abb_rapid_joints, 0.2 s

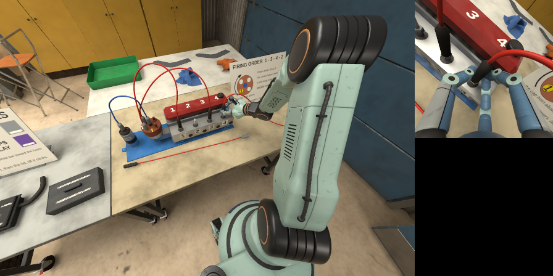R joints 27 31 119 -69 -46 123, 555 -115 143, 76 33 -56, 37 -93 -5, 10, tips 0 -24 152, 8 4 143, -1 5 141. Torso joints 305. Base. Head -20 55. Camera 37 185 697, 54 -20 -82, -34 -94 0
MoveAbsJ [27.5,31.2,119.5,-69.1,-45.5,122.8], vmax, fine, tool0;
g_MoveTo 9.5;
Set_thumb [0.0,-23.6,152.0];
Set_index [8.5,4.2,143.4];
Set_middle [-0.7,5.2,141.2];
Set_torso [305.2];
Set_base [0.0,0.0,0.0];
Set_head [-20.0,54.9];

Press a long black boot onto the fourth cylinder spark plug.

MoveAbsJ [24.0,29.9,123.8,-53.6,-42.0,116.4], vmax, fine, tool0;
g_MoveTo 0.0;
Set_thumb [0.0,-2.6,143.7];
Set_index [-5.7,-6.7,133.6];
Set_middle [8.2,-6.7,132.8];
Set_base [-0.2,0.0,0.0];
